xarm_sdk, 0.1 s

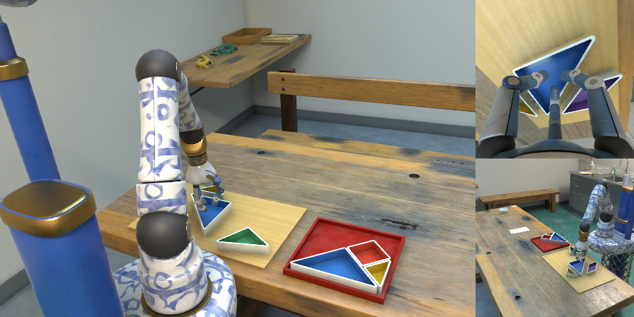R 440 177 75, 4 -5 -100, -60 80 -6, 23, tips 0 -20 147, 17 9 147, -17 10 147. Base. Camera -468 -534 790, 75 48 -44, 50 -86 -9
arm.set_servo_cartesian([439.9, 176.9, 75.4, -176.7, 0.0, -143.3])
arm.set_gripper_position(137)
arm.move_thumb(0.0, -19.6, 146.7)
arm.move_index(16.7, 9.5, 146.8)
arm.move_middle(-16.8, 10.0, 146.8)
base.move(0.0, 0.0, 0.0)

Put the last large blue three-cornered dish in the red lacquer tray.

arm.set_servo_cartesian([436.6, 214.0, 73.1, -177.2, 0.0, -136.8])
arm.set_gripper_position(138)
arm.move_thumb(0.0, -20.0, 146.9)
arm.move_index(16.4, 9.9, 146.8)
arm.move_middle(-16.9, 10.2, 147.2)
base.move(0.0, 0.2, 0.0)
